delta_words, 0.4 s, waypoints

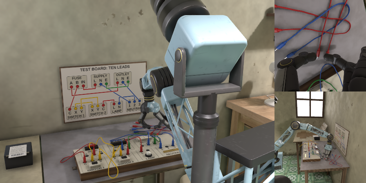R 91 662 1515, 12 99 -4, 95 -12 -29, 20, tips 0 -23 158, 30 125 157, 0 20 160, -30 124 157. Camera 1519, 0 27 96, 100 0 0

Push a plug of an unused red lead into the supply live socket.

R left 1 down 17 near 1 open 1t500500500i500499501m500501500r500500500
